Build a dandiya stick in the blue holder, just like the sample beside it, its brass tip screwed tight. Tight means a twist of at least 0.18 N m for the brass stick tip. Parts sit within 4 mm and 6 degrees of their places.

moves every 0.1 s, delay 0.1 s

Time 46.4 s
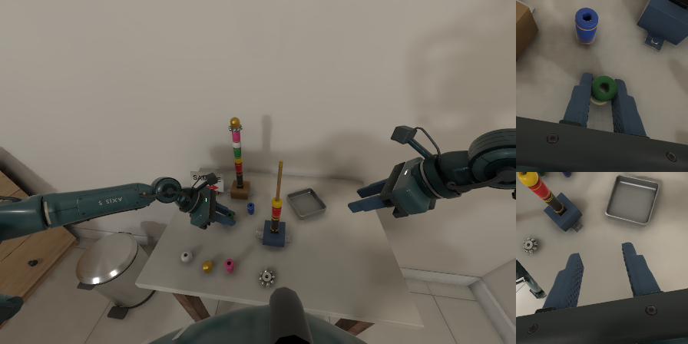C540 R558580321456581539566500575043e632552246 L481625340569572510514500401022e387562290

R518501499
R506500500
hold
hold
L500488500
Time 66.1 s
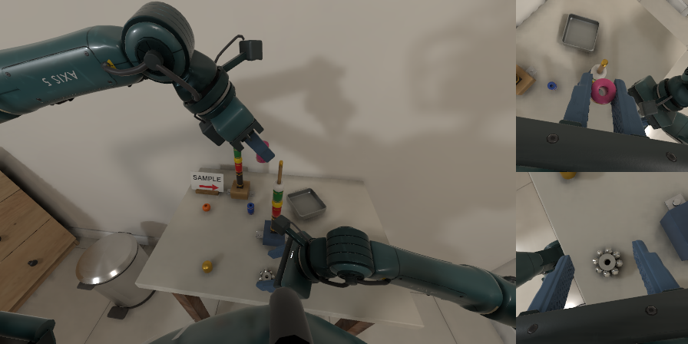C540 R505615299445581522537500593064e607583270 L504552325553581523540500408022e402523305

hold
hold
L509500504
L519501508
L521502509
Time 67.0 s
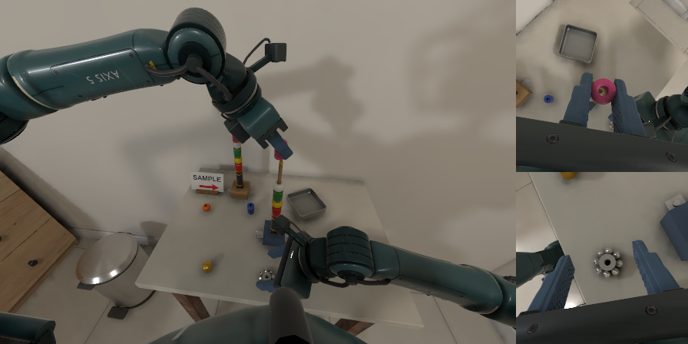C540 R505615299445581522537500593064e607583270 L513554329553581523540500408022e410523310

L502507500
L502507500
L501507500
hold
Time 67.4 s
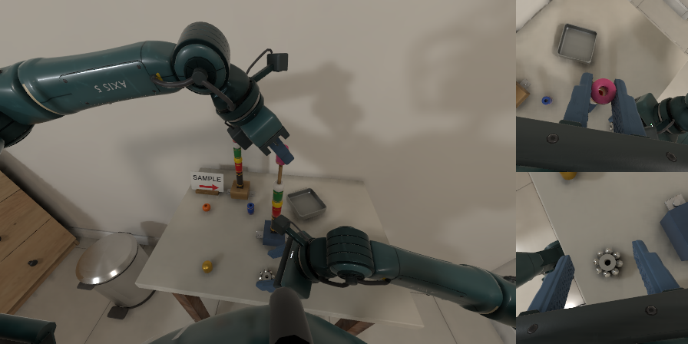C540 R505615299445581522537500593064e607583270 L514557329554581523539500408022e410524310

hold
hold
L499510500
L499520501e497507500
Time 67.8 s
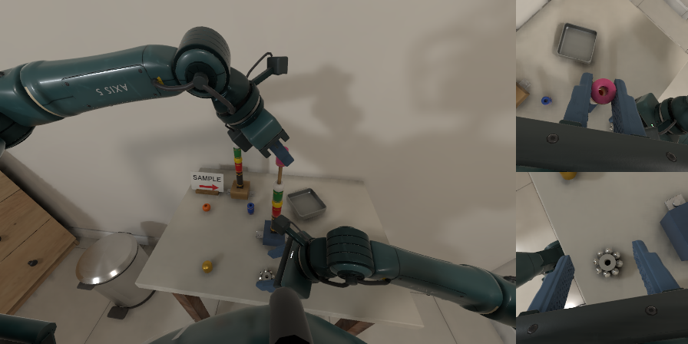C540 R505615299445581522537500593064e607583270 L513559329553581523539500408022e410525310

L499526501e496509500
L499525500
L500520500
L500512501500499500517
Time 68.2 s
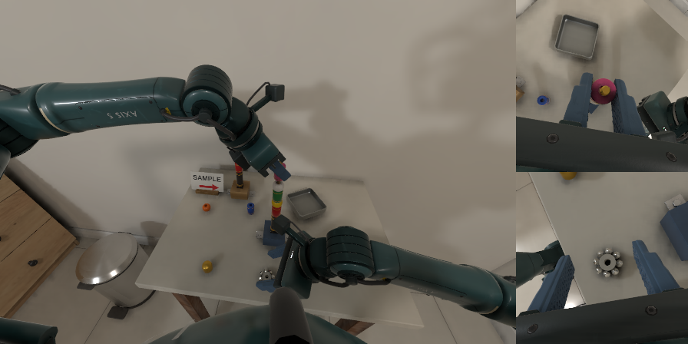C540 R505615299445581522537500593064e607583270 L513569329554581523539500408022e409529310

L500505500
hold
hold
L500500500
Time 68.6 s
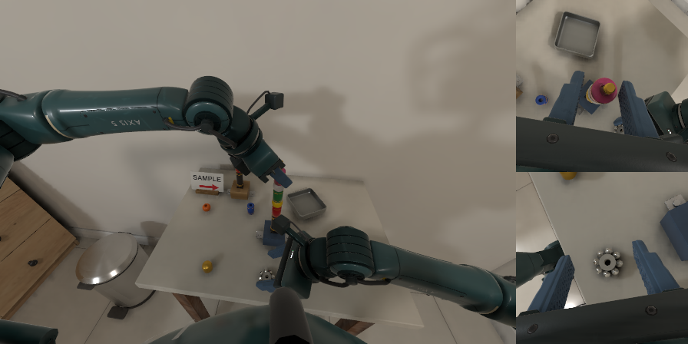C540 R505615299445581522537500593064e607583270 L513571329553581523540500408039e409530310

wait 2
R499507501 L493489497
R499515501 L485480493
R498518501 L477485490498495501500
R498519501 L473499489494488503503
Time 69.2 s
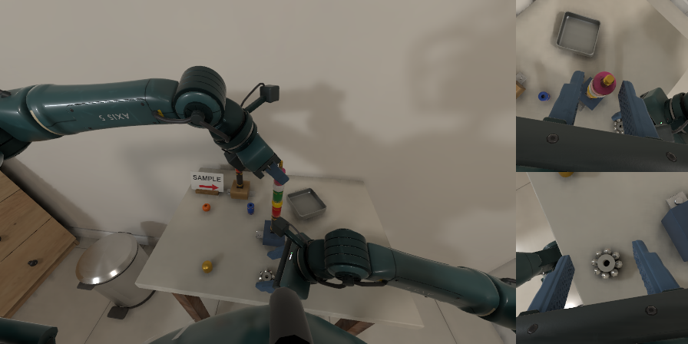C540 R504619300445581522537500593064e606585269 L509566327553581524541500409039e404527307

R498519502 L472518489490480505500
R499516501500500500460 L471534488488476507500
R500509501500500500460 L471540488487474507500e494503496
R500503501500500500460 L471541488487473507500e496507498
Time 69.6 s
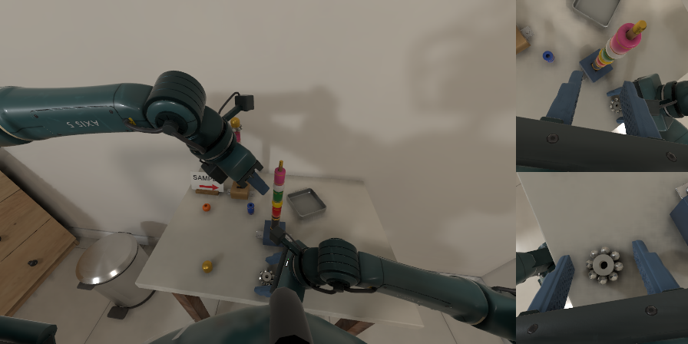C540 R503626300445581522537500593057e605587267 L496575322539589525567492426042e400528304

R500502502500501499460 L471541487488473507500e497510499
R500502502500501499460 L471541487487474507504
R500502501500500500462 L471540487487474507500
L472539487487473507505
